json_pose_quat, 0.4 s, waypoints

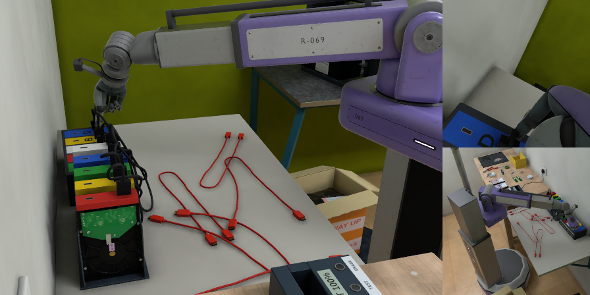R 483 -577 103, 27 3 -96, -34 -93 -13, 0, tips 15 39 123, 17 56 121, 7 32 70, -8 28 65, -17 31 56. Base. Camera 912 567 604, -52 -74 -43, -82 57 2
{"arm": {"position": [0.483, -0.577, 0.103], "rotation": [0.041, -0.974, 0.181, -0.132], "gripper": 0.000, "thumb": [0.015, 0.039, 0.123], "index": [0.017, 0.056, 0.121], "middle": [0.007, 0.032, 0.070], "ring": [-0.008, 0.028, 0.065], "little": [-0.017, 0.031, 0.056]}, "base": [0.000, 0.000, 0.000]}

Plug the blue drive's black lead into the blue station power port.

{"arm": {"position": [0.480, -0.576, 0.099], "rotation": [0.036, -0.967, 0.176, -0.178], "thumb": [0.022, 0.081, 0.096], "index": [0.025, 0.019, 0.100], "middle": [0.007, 0.033, 0.071], "ring": [-0.008, 0.029, 0.063], "little": [-0.016, 0.031, 0.057]}}
